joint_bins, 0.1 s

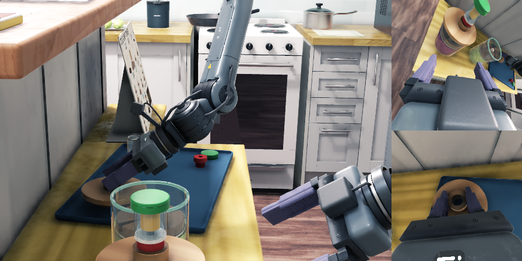R joints 48 32 -124 71 33 -36 -87, 526 -217 67, 81 10 -58, 13 -99 0, 41. L joints -60 40 -11 121 15 -4 52, 234 281 183, 79 -22 -57, 5 -91 41, 94. Torso joints 652. Base. Camera 320 908 516, 3 -96 -29, -100 -3 1

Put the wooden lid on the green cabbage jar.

130 136 135 147 128 124 113 103 128 128 128 128 128 128 128 255 128 128 128 128
